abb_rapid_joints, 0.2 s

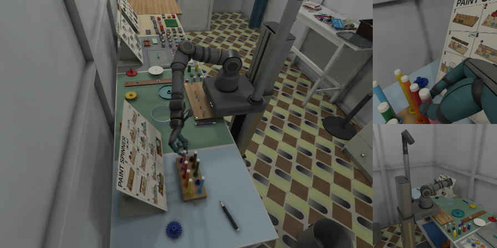R joints 13 74 68 98 -58 1 50, 407 449 153, -43 73 -53, 85 52 2, 3, tips 13 28 104, 13 50 105, 6 37 55. Torso joints 573. Base. Camera 524 905 858, -17 -65 -74, -98 20 5
MoveAbsJ [13.4,74.2,68.3,98.3,-57.9,1.1,50.0], vmax, fine, tool0;
g_MoveTo 2.6;
Set_thumb [12.7,28.2,104.2];
Set_index [13.2,49.8,105.2];
Set_middle [5.7,36.9,55.2];
Set_torso [573.1];
Set_base [0.0,0.0,0.0];

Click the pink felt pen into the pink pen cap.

MoveAbsJ [12.5,74.7,66.8,97.8,-58.2,-0.2,49.6], vmax, fine, tool0;
g_MoveTo 0.0;
Set_thumb [13.7,42.2,100.2];
Set_index [15.1,37.2,100.3];
Set_middle [5.7,37.9,53.1];
